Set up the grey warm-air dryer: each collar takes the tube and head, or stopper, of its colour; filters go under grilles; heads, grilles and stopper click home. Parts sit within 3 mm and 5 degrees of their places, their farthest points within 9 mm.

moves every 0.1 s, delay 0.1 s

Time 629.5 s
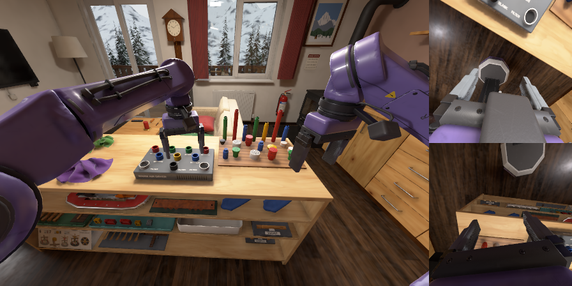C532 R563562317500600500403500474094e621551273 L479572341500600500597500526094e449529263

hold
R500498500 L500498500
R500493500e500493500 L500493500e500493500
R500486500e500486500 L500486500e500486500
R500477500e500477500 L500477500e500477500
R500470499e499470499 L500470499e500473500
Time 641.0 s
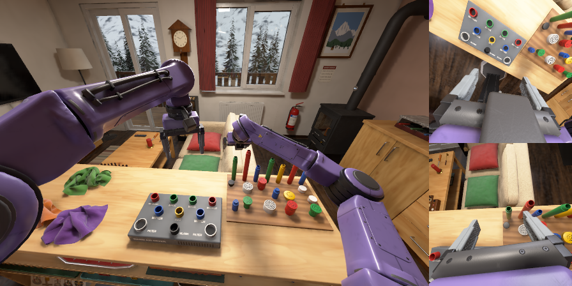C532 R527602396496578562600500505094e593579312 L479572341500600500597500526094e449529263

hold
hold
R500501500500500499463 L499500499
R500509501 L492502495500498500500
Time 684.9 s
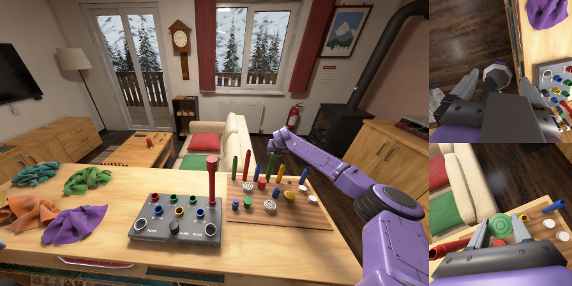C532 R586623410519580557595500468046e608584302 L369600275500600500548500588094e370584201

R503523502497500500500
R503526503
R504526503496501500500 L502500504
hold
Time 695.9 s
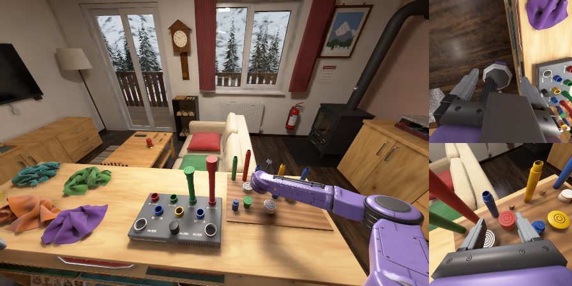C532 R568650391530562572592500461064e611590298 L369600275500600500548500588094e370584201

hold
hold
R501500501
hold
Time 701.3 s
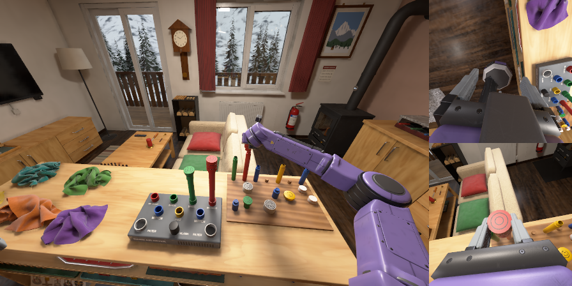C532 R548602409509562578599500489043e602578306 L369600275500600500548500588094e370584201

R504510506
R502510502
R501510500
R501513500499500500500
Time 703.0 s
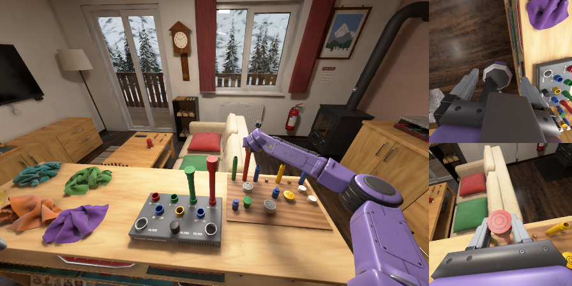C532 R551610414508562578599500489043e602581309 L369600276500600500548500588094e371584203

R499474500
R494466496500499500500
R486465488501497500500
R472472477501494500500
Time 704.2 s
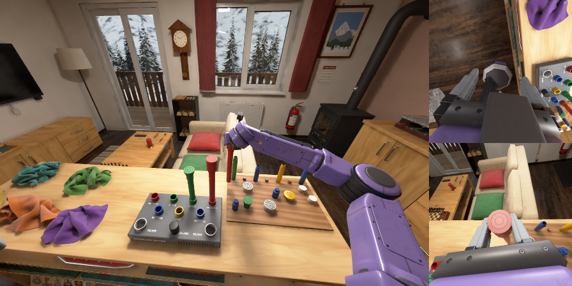C532 R522594396493561579600500508043e596573310 L369600275500600500548500588094e370583201

R423490481500487500500
R422490481500486500500e453496516
R422490480500486500500
R422491479500486500500
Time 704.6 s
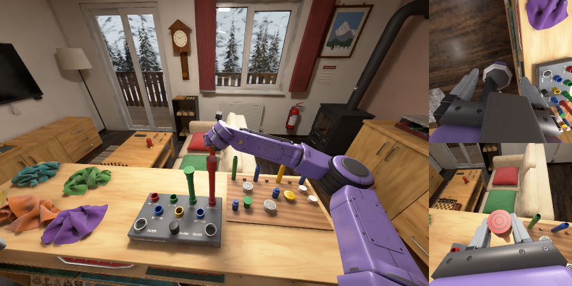C532 R499592389483562577598500521043e583571315 L369600275500600500548500588094e370583201

R423491478500487501500
R423491477500487501500
R423491477500487501500
R423493476501486500500
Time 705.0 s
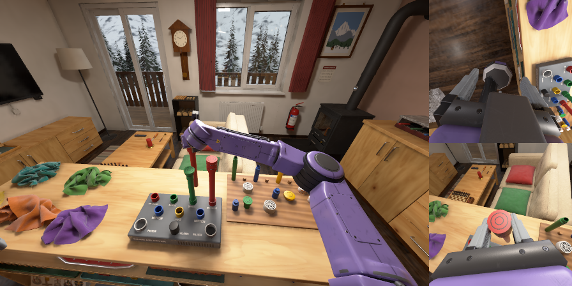C532 R473589382471562573593500536043e568570318 L369600275500600500548500588094e370584201

R423494477501486500500
R423497477501486500500
R424499478500487500500
R429504480500488501500
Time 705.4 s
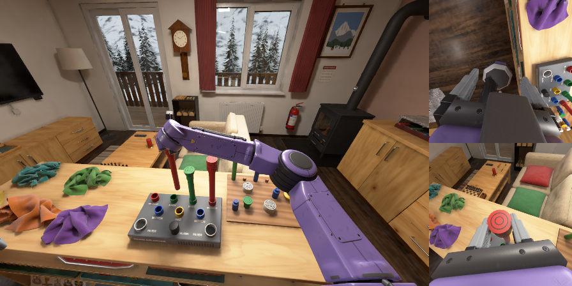C532 R452587376463562569588500548043e551569317 L369600275500600500548500588094e370584201

R436506482500489501500
R449507486500491501500
R463507489501493500500
R478505494
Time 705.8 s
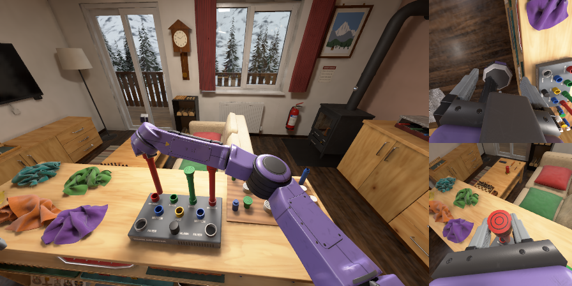C532 R429588370454562563581500559043e535570313 L369600275500600500548500588094e371584201

hold
R496501499500499500500
hold
hold
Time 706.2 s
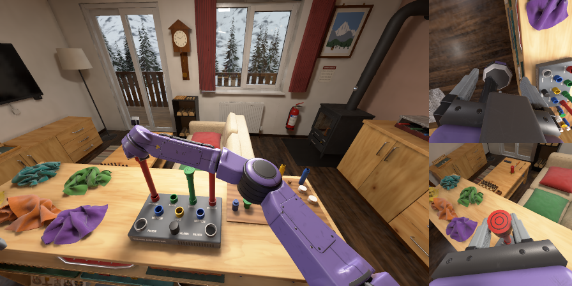C532 R423590368451562562578499562043e530571311 L369600275500600500548500588094e370584201

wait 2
R501501500
R502503500500500501500
R502505500
R501507501
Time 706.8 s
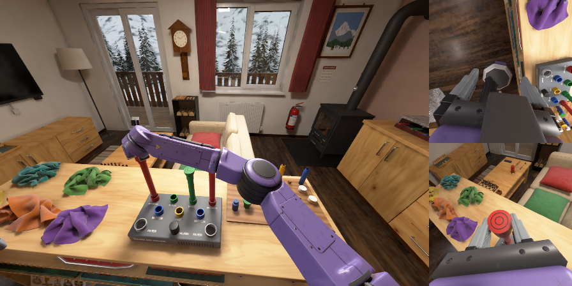C532 R423590368451562562578500562043e530571311 L369600275500600500548500588094e370584201

R501507500
R500508500
R500508499
R500508500
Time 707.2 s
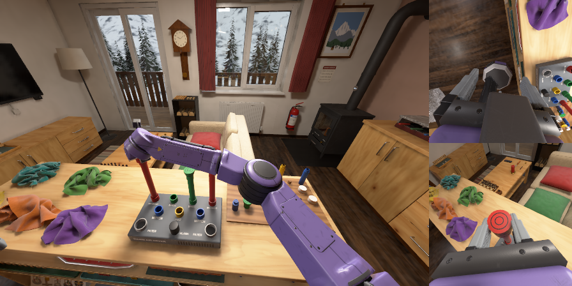C532 R424592368451561562578500562043e531572312 L369600275500600500548500588094e370584201

R500508500
R500507500
R500507500
R500507500e500507501
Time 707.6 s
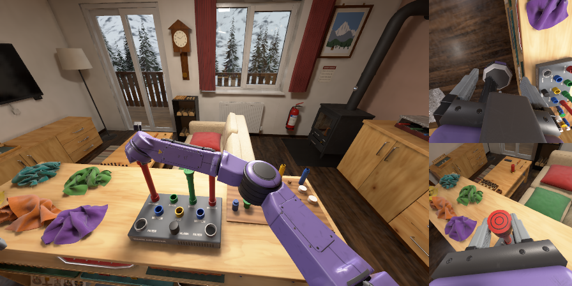C532 R424595368451562562578500562043e531573312 L369600275500600500548500588094e370584201

R500507500
R500508500
R500508500
R500508501500500500500
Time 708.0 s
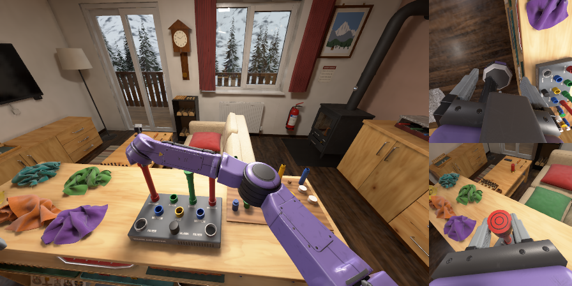C532 R423597368451562562578500562043e531575313 L369600275500600500548500588094e370584201

R500507501
R500507501499500499500
R500506501
R500505501
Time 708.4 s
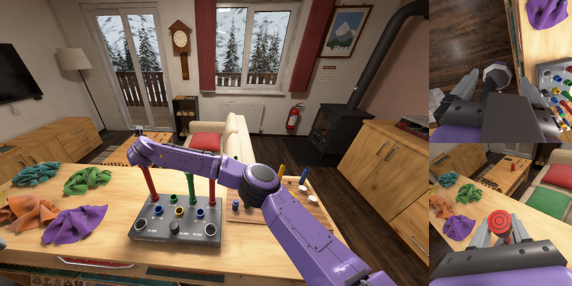C532 R423599368451562562578500562043e531576313 L369600275500600500548500588094e370584201

R500503501500500500500
R501501500
R501499500
hold
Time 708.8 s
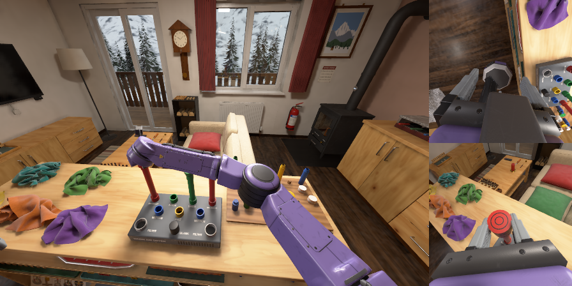C532 R423599368451561562578500562043e531576313 L369600276500600500548500588094e370584201

hold
hold
hold
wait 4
R500499500500500500522
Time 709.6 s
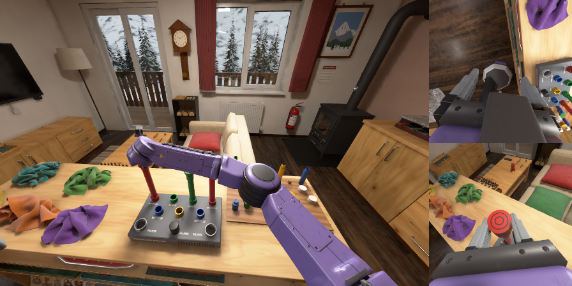C532 R424599368451562562578500562043e531576313 L369600275500600500548500588094e370584201

hold
hold
hold
R502495498
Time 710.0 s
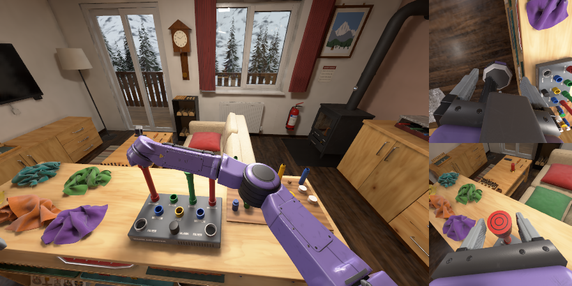C532 R424598368451562562578500562065e531576313 L369600275500600500548500588094e370584201

R504486495
R507477491
R510470489
R516474487500498500500
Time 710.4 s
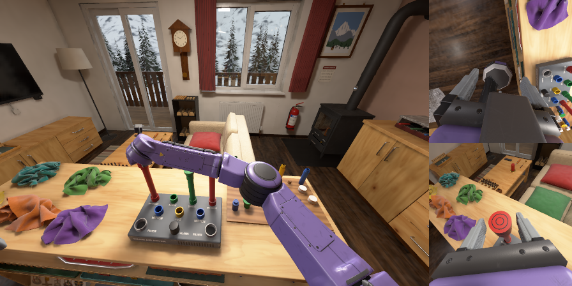C532 R424595367451562562578500562065e532574313 L369600275500600500548500588094e370584201

R524482485500496500500
R537495482499493499500
R550506479498491498500
R561513475498489498500
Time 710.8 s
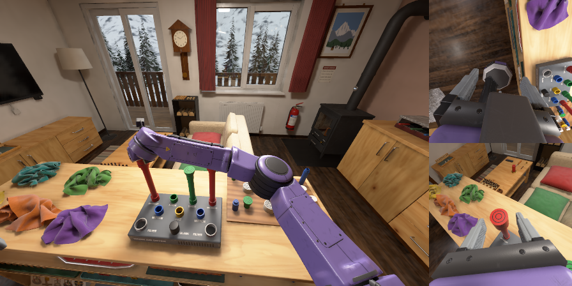C532 R429589364450562561577500564065e540571316 L369600275500600500548500588094e371584201

R567518472497487497500
R569519469497486497500e579518503
R570520468497486496500
R570520467496486496500
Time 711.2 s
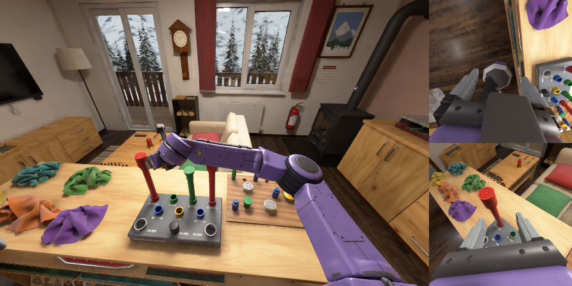C532 R449593355444564552568500573065e562574319 L369600275500600500548500588094e370584201

R571520468496487495500
R571522470496486495500
R572523473496486494500
R572527478496486494500
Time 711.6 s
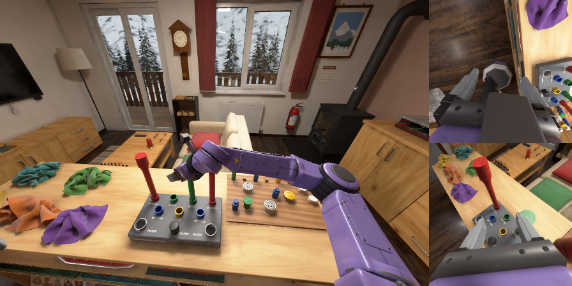C532 R470599346440568542557500582065e585579315 L369600275500600500548500588094e370584201

R572531485496487494500
R570536493497487494500
R568539501497488494500
R565543508497489495500
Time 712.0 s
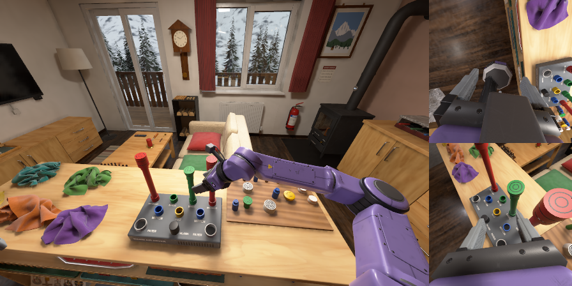C532 R491608341439573531545500589065e605582304 L369600275500600500548500588094e370584201

R563546515497490495500
R559549520498491496500
R556551524498492496500
R553553527499493496500
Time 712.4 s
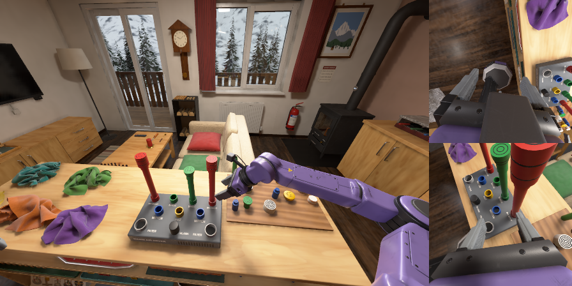C532 R510621344439576522535500594065e617585292 L369600275500600500548500588094e370584201

R550553530499494497500e508512487
R548554531499495497500e504512493
R547555532500495497500
R545553531500495498500
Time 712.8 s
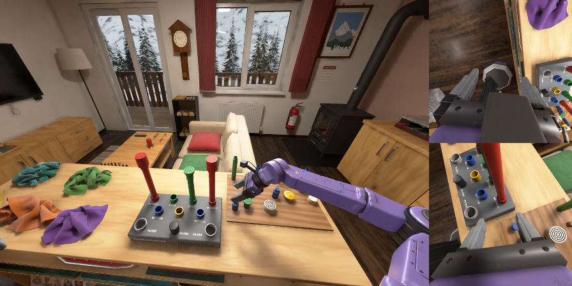C532 R526637353440578517528500596065e621588287 L369600275500600500548500588094e370584201

R541549529500496498500
R535542524500497499500
R527533519500497499500
R519522513
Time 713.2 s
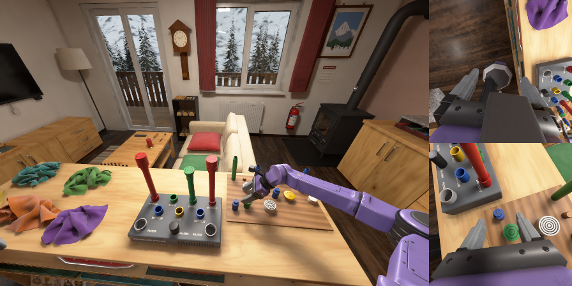C532 R538652362441580514523500597065e620591288 L369600275500600500548500588094e370584201

hold
hold
hold
hold
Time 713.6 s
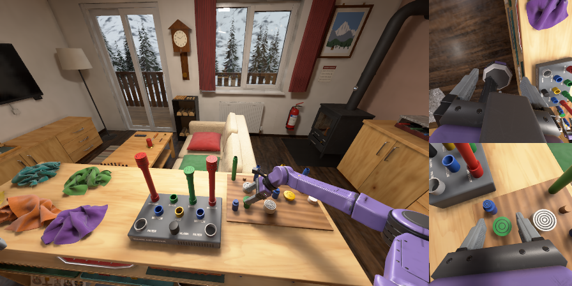C532 R543657365441580513522500598065e619592289 L369600275500600500548500588094e370584201

hold
hold
R500500500
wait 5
R500501500
hold
hold
R500506500
R500512500
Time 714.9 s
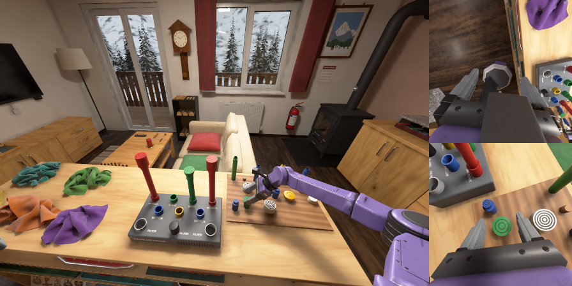C532 R543658365441580513522500598065e619592289 L369600275500600500548500588094e370584201

R500520500
R500525500
R500525499
R500521499
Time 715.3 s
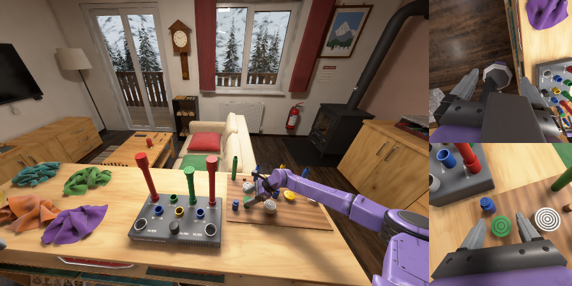C532 R543662365441580513522500598065e618594290 L369600275500600500548500588094e370584201

hold
hold
R500503500
R500501500
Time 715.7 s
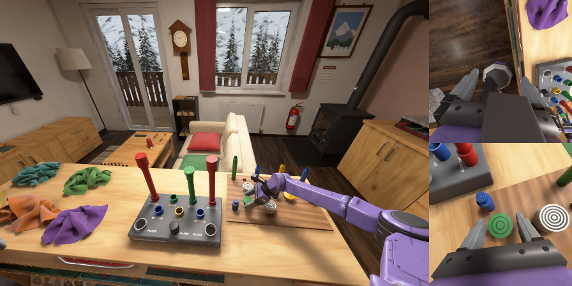C532 R543668365441580513522500598065e617595291 L369600275500600500548500588094e370584201

hold
hold
R500500500500500500460
R500500500500500500460
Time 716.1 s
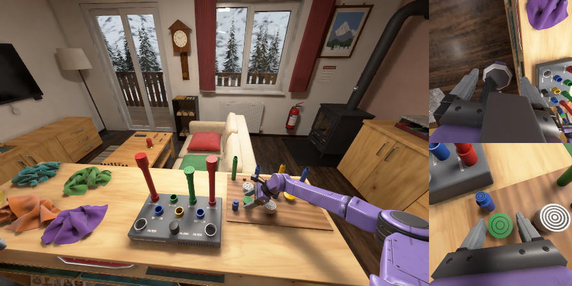C532 R543668365441580513522500598065e617595291 L369600275500600500548500588094e370584201

R500500500500500500460
R500500500500500500490
R500498500500500500490
R500490501500501500490
R499479503500502500500
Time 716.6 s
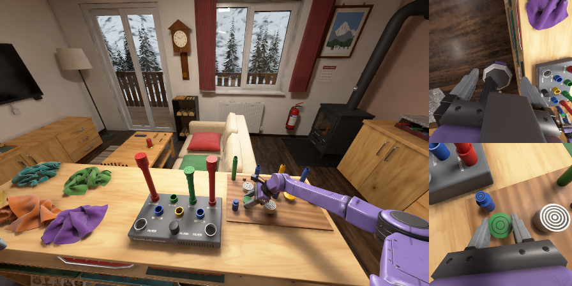C532 R543668365441580513522500598045e617595291 L369600275500600500548500588094e370584201

R497465512500507500500
R495455522500512500500
R492446534501518500500
R489442542500522500500
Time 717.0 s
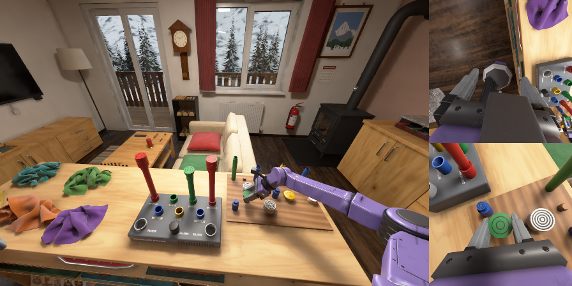C532 R542660368442580516527500596045e618593291 L369600275500600500548500588094e370584201

R488439546501524500500
R489438548501526500500e484489520
R489438548501526500500e480489523
R489438548500526500500
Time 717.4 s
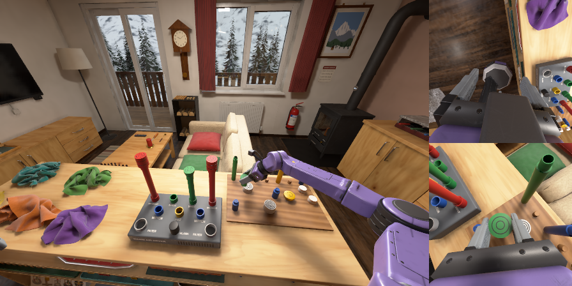C532 R539642380448580529548500588045e615589295 L369600275500600500548500588094e370584201

R490442545500524501500
R491448540500522500500
R493459532501517500500
R495469524501513500500
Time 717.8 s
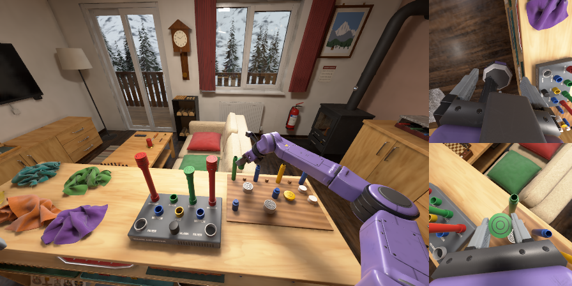C532 R536623396458580542571500571045e608585302 L369600275500600500548500588094e370584201

R497481515501508500500
R499489508
hold
hold
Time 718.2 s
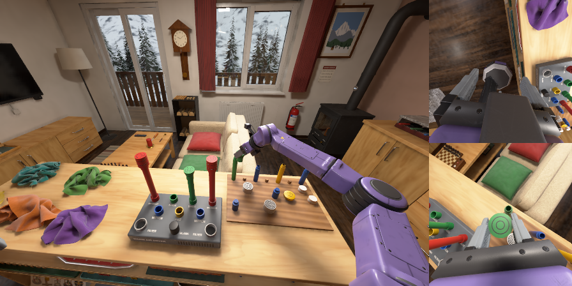C532 R535617400461580546577500564045e603582306 L369600275500600500548500588094e370584201

hold
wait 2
R498501509
R495501519
R493503529
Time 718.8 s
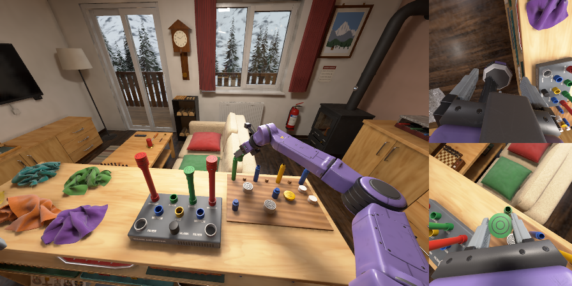C532 R534616402462580547577500564045e603582306 L369600275500600500548500588094e370584201

R491504534
R492507532
R494509525
R496511516
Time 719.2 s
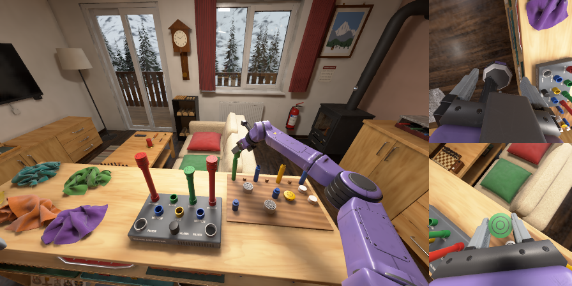C533 R532618411461580546577500564045e594582311 L369600275500600500548500588094e370584201

R498511508
R500510503
R500511501
R500513500499500500500
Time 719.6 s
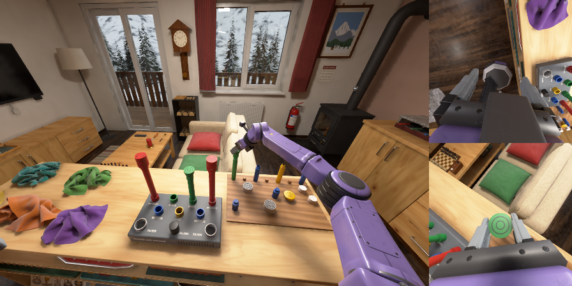C532 R531621414462580547577500564045e590583313 L369600275500600500548500588094e370584201

R501516501
R501517501498500499500
R502521502
R502524502497501499500
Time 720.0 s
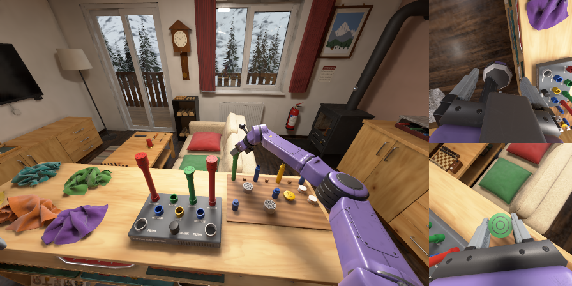C532 R531624415461580546577500564045e589584314 L369600276500600500548500588094e370584201

R502527503
R502527504
R502525504497500498500
hold
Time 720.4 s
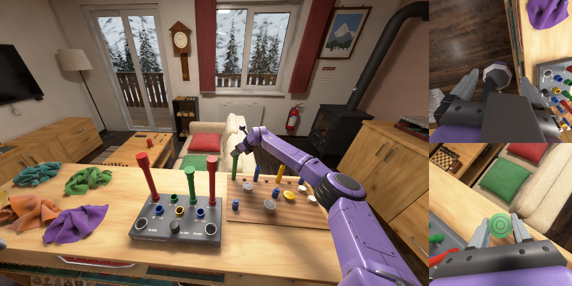C532 R532625416461580546577500564045e589586316 L369600276500600500548500588094e371584203

hold
R502523504
hold
R502522504
R501513502498500499500
R500502501499500499500
R500489501500500499500
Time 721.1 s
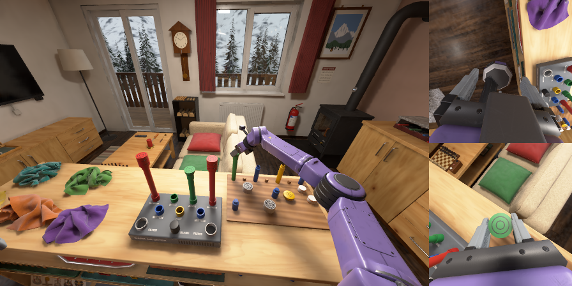C532 R532625416461580547577500564045e589586316 L369600276500600500548500588094e371584203

R499475500
R494466497
R485463492501500500500
R469469486501499500500e494491502
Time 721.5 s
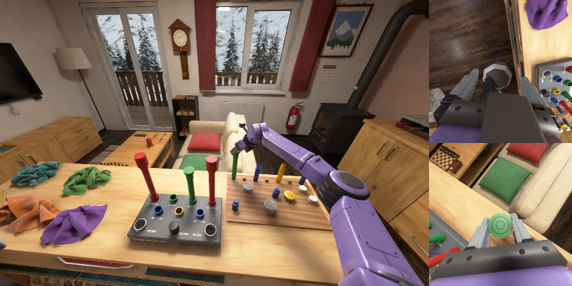C533 R531621414462580546577500564045e589582313 L369600275500600499548501588094e370583200

R454474482
R441477479
R434478476500499500500
R431478473500499500500
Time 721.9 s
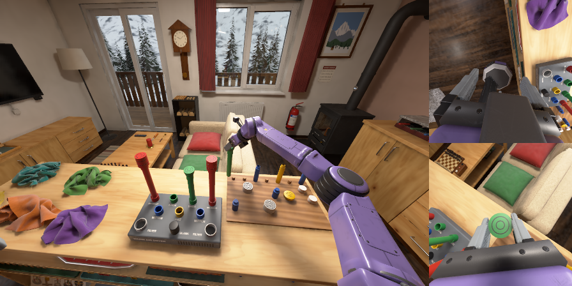C532 R520612410461580546577500564045e587580314 L369600275500600500548500588094e370584201

R429478471500498500500
R429480469
R431483467500498501500
R432488463
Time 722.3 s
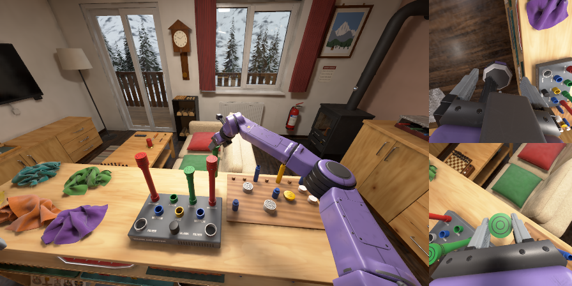C532 R499605402461580546576500565045e578576317 L369600275500600500548500588094e370584201

R433491460500498501500
R435494456
R436497454500498500500e467497503
R437499453500498500500
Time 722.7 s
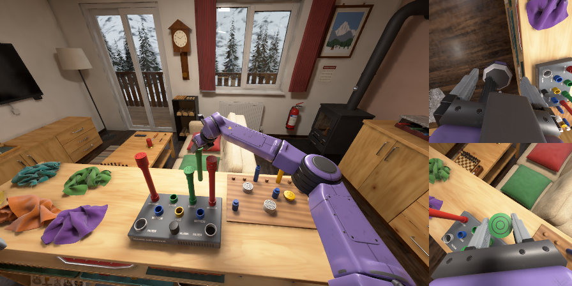C532 R478602390460580545575500566045e569572318 L369600275500600500548500588094e370584201

R438501453
R442503455500498500500
R448506459
R459507467
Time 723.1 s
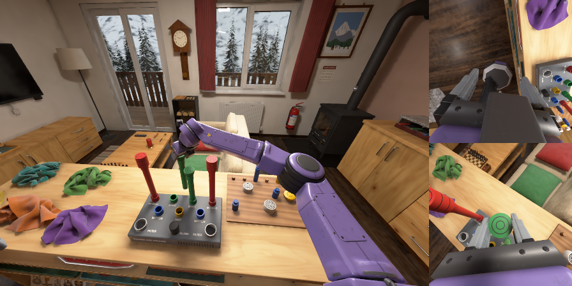C532 R460603376459580544574500568045e558572318 L369600275500600500548500588094e370584201

R471507476
R483505485
hold
R497501497
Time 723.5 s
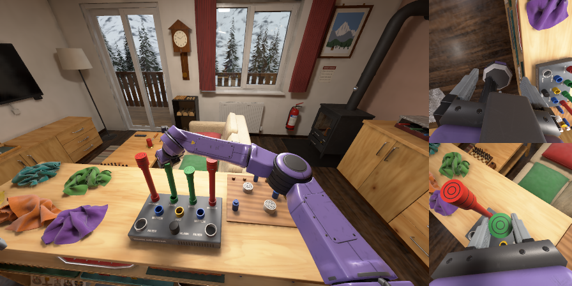C532 R449605367459580544573500568045e551571318 L369600275500600500548500588094e371584201

hold
hold
hold
hold
R501501500
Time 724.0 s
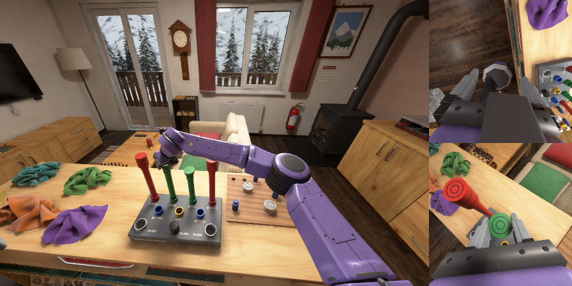C532 R448605366459580544573500568045e550572318 L369600275500600500548500588094e370584201

R501503500
R501506500
R500507500
R500508500
R500507499
